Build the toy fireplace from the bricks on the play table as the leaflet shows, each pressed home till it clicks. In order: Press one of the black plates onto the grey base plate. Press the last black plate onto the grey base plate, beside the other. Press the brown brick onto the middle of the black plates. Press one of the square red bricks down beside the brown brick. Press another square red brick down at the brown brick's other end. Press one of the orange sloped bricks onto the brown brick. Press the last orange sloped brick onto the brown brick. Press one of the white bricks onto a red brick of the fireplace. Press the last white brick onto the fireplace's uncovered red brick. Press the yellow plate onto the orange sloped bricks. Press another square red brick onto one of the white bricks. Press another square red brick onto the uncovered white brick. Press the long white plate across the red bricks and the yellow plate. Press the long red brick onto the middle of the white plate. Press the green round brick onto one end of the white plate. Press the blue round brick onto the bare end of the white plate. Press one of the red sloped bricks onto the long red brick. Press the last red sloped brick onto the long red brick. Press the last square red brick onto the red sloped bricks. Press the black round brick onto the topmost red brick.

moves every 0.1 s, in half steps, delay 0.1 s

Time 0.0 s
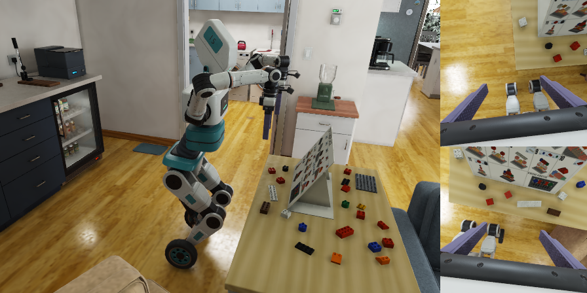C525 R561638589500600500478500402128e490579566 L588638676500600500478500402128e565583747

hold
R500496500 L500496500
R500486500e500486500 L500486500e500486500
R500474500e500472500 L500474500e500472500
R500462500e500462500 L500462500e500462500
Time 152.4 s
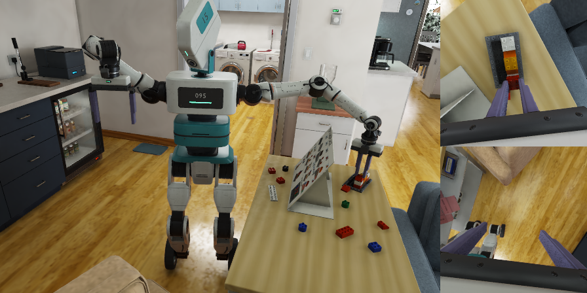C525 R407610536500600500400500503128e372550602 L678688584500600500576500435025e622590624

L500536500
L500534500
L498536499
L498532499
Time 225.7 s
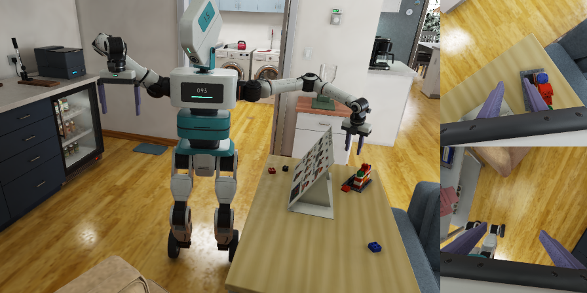C525 R405610561500600500400500506128e372550629 L678671616516597521574502432047e622594661

hold
hold
hold
L505504473499500502500
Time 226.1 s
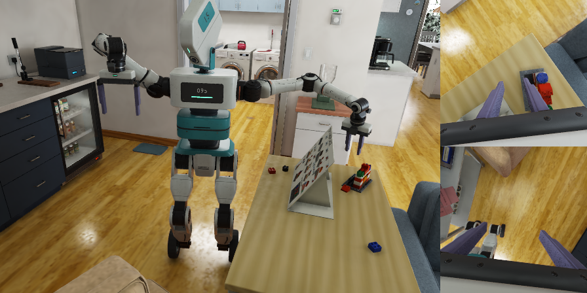C525 R405610562500600500400500506128e372550629 L678671616516597521574502433047e622594661

L508508441495502504500
L507512415493504508500
L501512402490504508500
L477514399489504507500
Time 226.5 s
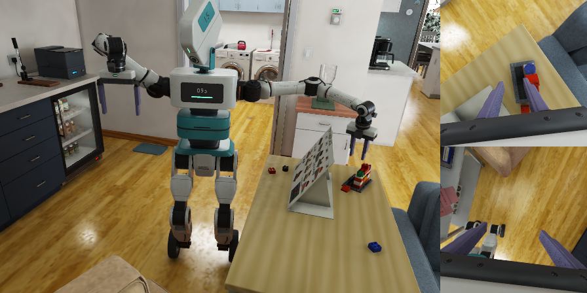C525 R406610562500600500400500506128e372550629 L679673602512598517573503431047e624597651

L453518408489506507500
L435528425489506507500
L431544444489504510500
L447568463489504510500
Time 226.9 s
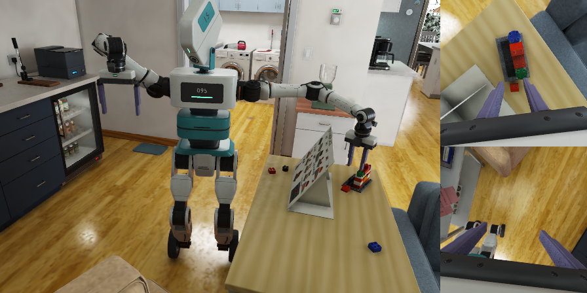C525 R405610562500600500400500506128e372550629 L666680582505600507570502428047e624600641

L466586475488504509500
L482576487490504505500
L494554494492504505500
L498528499
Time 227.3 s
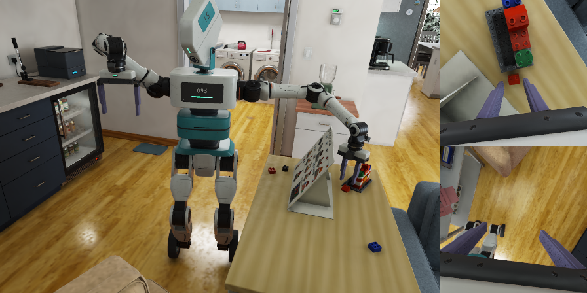C525 R406610562500600500400500506128e372550629 L661694579501600501567500426047e624601639

hold
hold
hold
hold
L500520500
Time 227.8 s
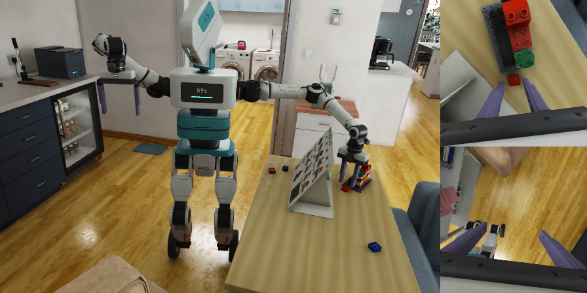C525 R405610562500600500400500506128e372550629 L661697579500600500567500426047e624602638

L501538498500500500491
L501536498
L500522500
L500510500
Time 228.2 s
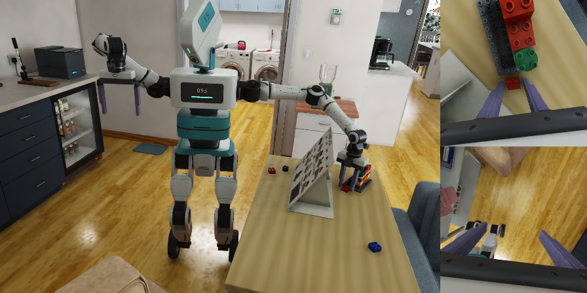C525 R406610562500600500400500506128e372550629 L661703579500600500567500426047e624603636

hold
L500500500
L500500500500500500462
hold
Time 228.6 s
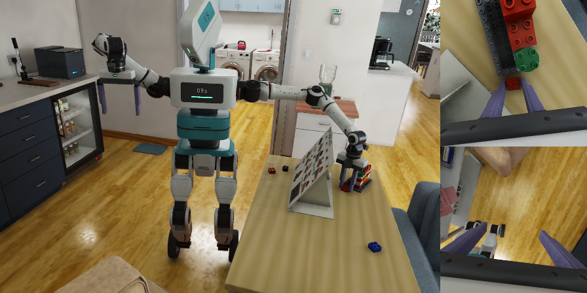C525 R406610562500600500400500506128e372550629 L661704578500600500567500426031e624604635

hold
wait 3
L500476500500498500500
L502450501
L507428504500496500500
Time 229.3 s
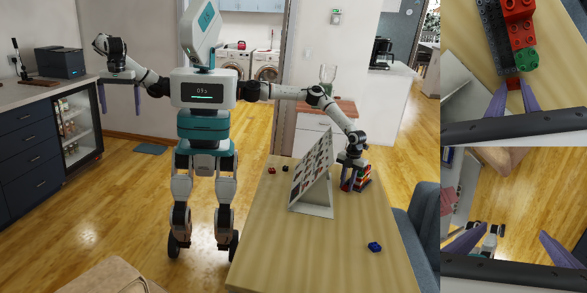C525 R406610562500600500400500506128e372550629 L661702578500600500567500426030e624603636

L512414507
L520410512502496501500
L531414519502494501500e502498515
L545424525500494500500
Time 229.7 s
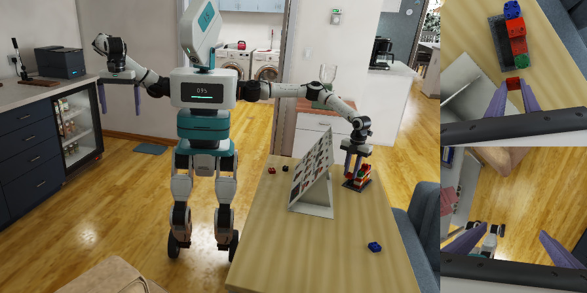C525 R405610562500600500400500506128e372550629 L665682581500600500570500428030e624600642

L557438530500494500500
L568460534502494501500
L566482533500496500500
L547508526501496498500
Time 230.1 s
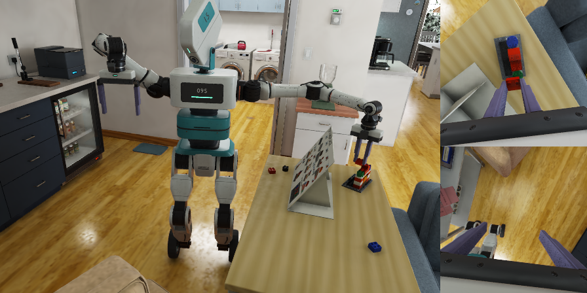C525 R405610562500600500400500506128e372551629 L678670587499600500573501432030e624601639

L525526513
L510522503
hold
hold
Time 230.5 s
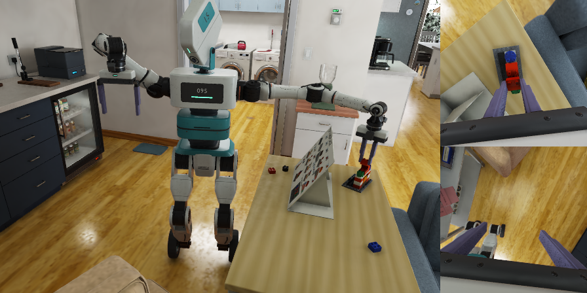C525 R406610562500600500400500506128e372551629 L683673590500600500574501433030e624602636

hold
L498514499
L497528498
L498530499
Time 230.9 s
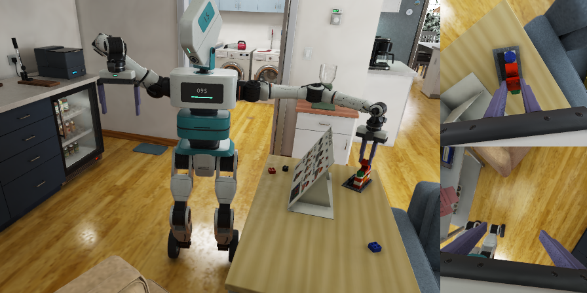C525 R405610562500600500400500506128e372551629 L683674590500600500574500433030e624602636

L500526500
L502520501
L500512500
hold
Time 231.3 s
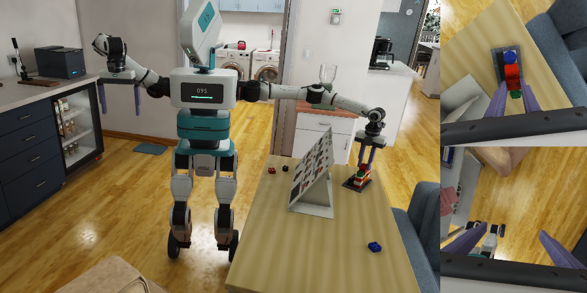C525 R406610562500600500400500506128e372551629 L683680590500600500574500433030e624603636

hold
hold
L500514500
L500526500
L500530500500500500500
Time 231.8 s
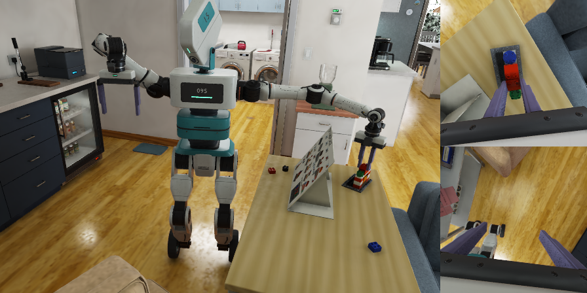C525 R405610562500600500400500506128e372550629 L683681590500600500574500433030e624603636

L501530498
hold
L501528498
L501516498
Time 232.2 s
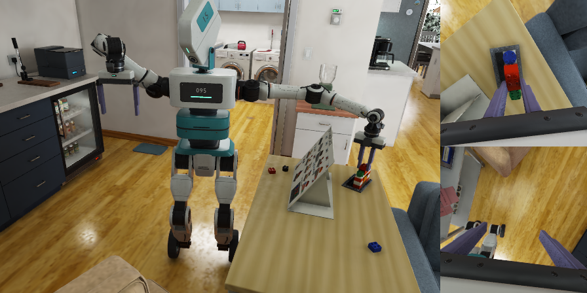C525 R405610562500600500400500506128e372550629 L683681590500600499574499433031e624603635

L501504498
L501500498
hold
hold
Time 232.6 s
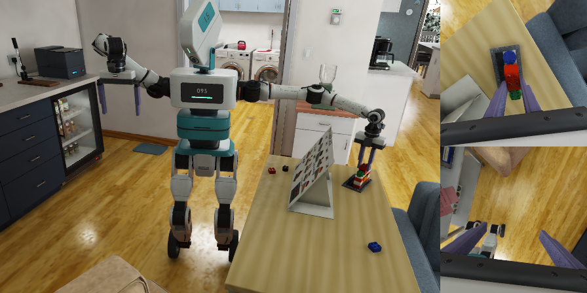C525 R406610562500600500400500506128e372551629 L683681590500600500574500433031e624603636

hold
hold
L500500500500500500516
hold
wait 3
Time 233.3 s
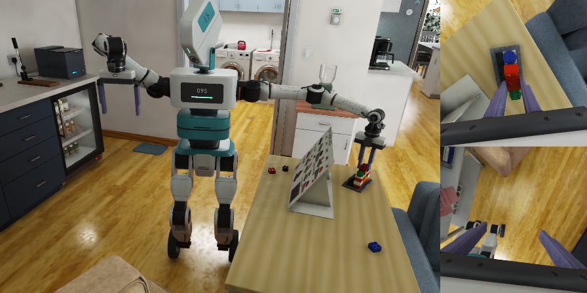C525 R405610562500600500400500506128e372550629 L683681590500600500574500433033e624603636

hold
hold
hold
L498466503503496499500
L496430507504492500500
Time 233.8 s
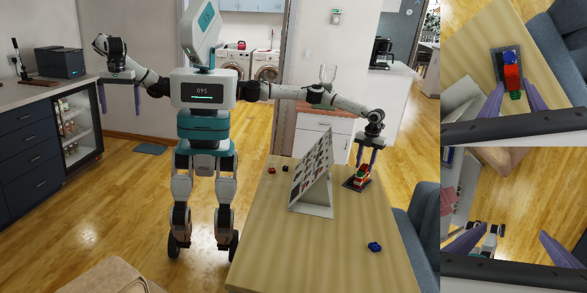C525 R406610562500600500400500506128e372551629 L683679590500600501575500434047e624602636

L494408517506488501500
L490402529509486501500
L480408549511484502500
L472422569511484502500e499488560
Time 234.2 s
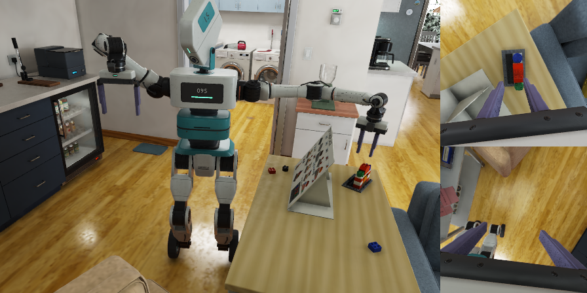C525 R406610562500600500400500506128e372550629 L681661594499600505580503440047e624600639

L463450588509484501500e494492587
L456482600509484501500e486484604
L451502604511484502500e477466603
L446510603511484502500e467458600
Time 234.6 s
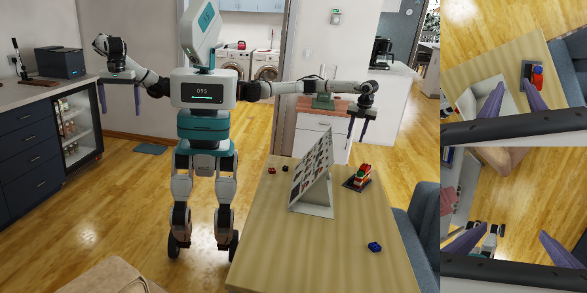C525 R406610562500600500400500506128e373551629 L673652614499599512587507451047e623597657

L440514599511484502500e459462594
L434516593511486502500e453458584
L425516585510484499500
L417516578510484499500
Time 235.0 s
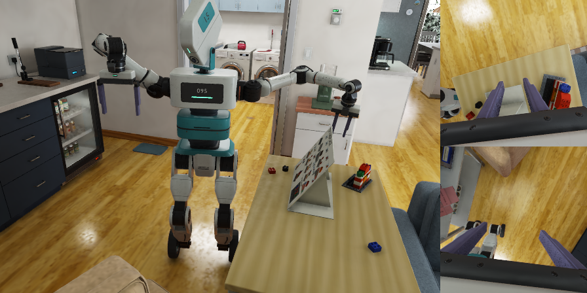C525 R406610562500600500400500506128e372551629 L657655637498598520593509464047e611586682

L408518563509484501500
L402520546509484501500
L396520525512484500500e465492538
L390520508512486500500e478498524
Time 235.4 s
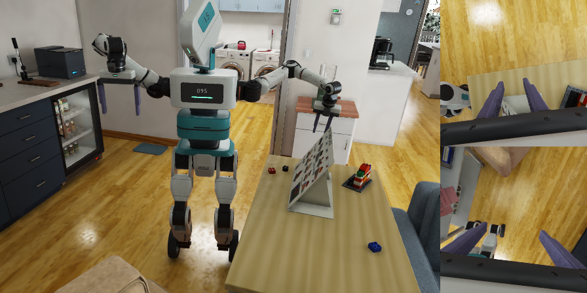C525 R405610562500600500400500506128e373551629 L639659648497597526596510474047e603583693

L390518489510486499500
L393518475510484499500
L397516461510484499500
L401514451510484499500e545504450
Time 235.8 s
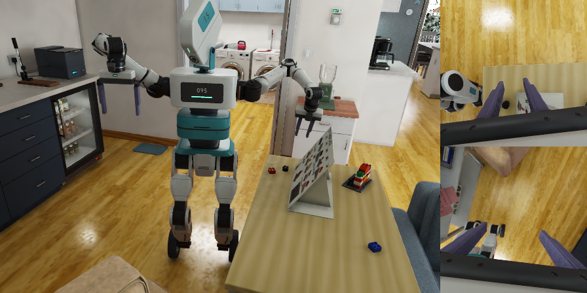C525 R405610562500600500400500506128e372550629 L615663645496594533599509486047e601581694

L405514444510486499500e558514432
L408516439508486498500e563520412
L412524437509484496500e566528395
L416536437509484496500
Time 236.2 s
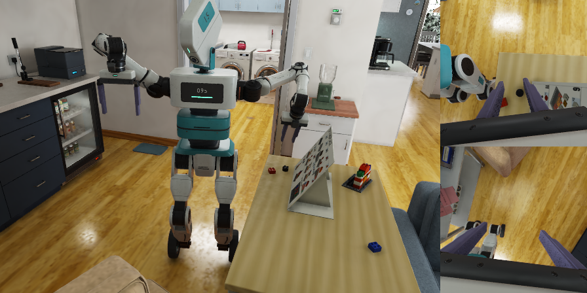C525 R405610562500600500400500506128e372550629 L592667631495591540600506499047e616585673

L428558445509486496500
L443578456509486496500
L462590470509486496500
L477592484508486495500
